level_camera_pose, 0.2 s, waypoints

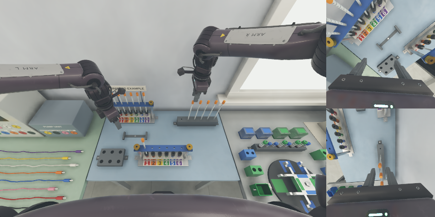R 159 474 441, 0 100 0, 0 0 100, 30. L -239 543 344, 0 100 0, 66 0 -75, 80. Base. Head 0 52. Camera 1585, 0 79 61, 100 0 0
R540619360500600500500500600030 L440636336500600500566500425080 B500500500 E500500

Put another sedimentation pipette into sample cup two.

R539621360
